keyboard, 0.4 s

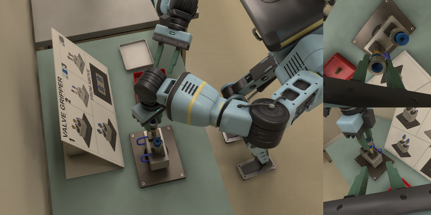R -8 1039 784, -31 56 -77, -93 0 37, 38. L -40 1112 626, 0 100 0, -75 0 -66, 32. Base. Camera 1284, -1 85 52, 100 1 0

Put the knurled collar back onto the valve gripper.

L> f8 x32
